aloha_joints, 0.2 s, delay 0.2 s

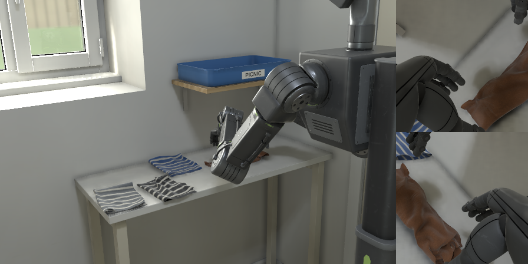R joints 26 13 -24 94 16 -64 10, 603 -99 891, 18 8 -98, 94 28 19, 81, tips 12 -10 103, 18 88 104, 3 89 105, -11 89 102, -24 86 87. L joints 33 13 -37 89 9 -64 28, 615 55 891, 19 -6 -98, -96 19 -19, 61, tips 12 -2 105, 18 -76 106, 3 -77 105, -11 -77 103, -23 -77 91. Torso joints 765. Base. Camera -695 891 1420, 84 -47 -29, -49 -87 -3
[0.572, 0.218, -0.645, 1.547, 0.158, -1.109, 0.497, 0.76, 0.012, -0.002, 0.105, 0.018, -0.076, 0.106, 0.003, -0.077, 0.105, -0.011, -0.077, 0.103, -0.023, -0.077, 0.091, 0.448, 0.224, -0.423, 1.636, 0.277, -1.113, 0.182, 1.00, 0.012, -0.010, 0.103, 0.018, 0.088, 0.104, 0.003, 0.089, 0.105, -0.011, 0.089, 0.102, -0.024, 0.086, 0.087, 0.765, 0.000, 0.000, 0.000]

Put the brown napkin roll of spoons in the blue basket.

[0.637, 0.190, -0.652, 1.402, 0.206, -1.082, 0.482, 0.93, 0.013, 0.004, 0.105, 0.018, -0.083, 0.106, 0.003, -0.083, 0.105, -0.011, -0.083, 0.102, -0.023, -0.084, 0.088, 0.526, 0.204, -0.458, 1.493, 0.303, -1.096, 0.198, 1.00, 0.012, -0.011, 0.103, 0.018, 0.089, 0.105, 0.003, 0.089, 0.105, -0.011, 0.090, 0.102, -0.023, 0.088, 0.086, 0.765, 0.000, 0.000, 0.000]
